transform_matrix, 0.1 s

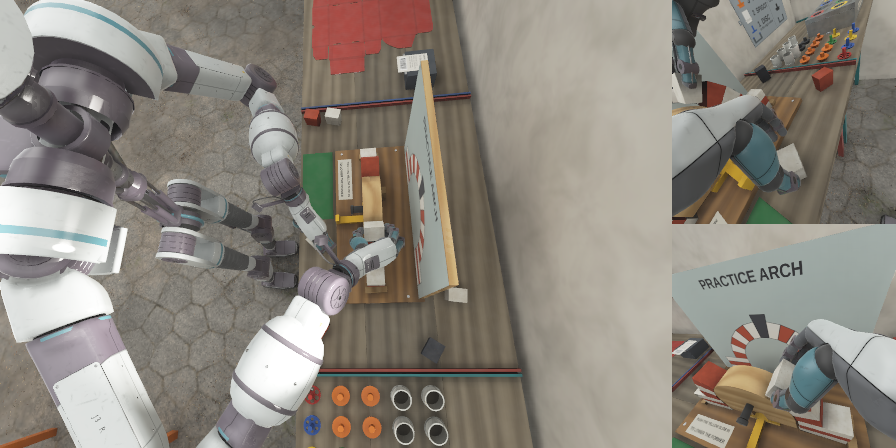R 574 -108 236, 0 66 -75, 100 1 0, 49, tips 21 22 153, 30 91 154, 6 91 154. L 379 -79 88, -8 -9 -99, -71 71 0, 74, tips 22 -11 154, 30 -105 155, 6 -105 155. Base. Camera 557 -330 1024, -10 30 -95, 99 -2 -11
right matrix: -0.005 1.000 -0.002 0.574 0.747 0.005 0.665 -0.108 0.665 0.002 -0.747 0.236; gripper: 0.049; thumb: 0.021 0.022 0.153; index: 0.030 0.091 0.154; middle: 0.006 0.091 0.154
left matrix: -0.701 -0.708 -0.084 0.379 -0.703 0.706 -0.086 -0.079 0.120 -0.001 -0.993 0.088; gripper: 0.074; thumb: 0.022 -0.011 0.154; index: 0.030 -0.105 0.155; middle: 0.006 -0.105 0.155
base: 0.000 0.000 0.000

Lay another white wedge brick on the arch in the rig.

right matrix: -0.005 1.000 -0.002 0.574 0.747 0.005 0.665 -0.108 0.665 0.002 -0.747 0.235; gripper: 0.034; thumb: 0.023 0.041 0.150; index: 0.029 0.078 0.152; middle: 0.006 0.084 0.152
left matrix: -0.701 -0.708 -0.084 0.378 -0.703 0.706 -0.087 -0.079 0.120 -0.002 -0.993 0.084; gripper: 0.069; thumb: 0.021 -0.014 0.154; index: 0.030 -0.102 0.155; middle: 0.006 -0.101 0.155
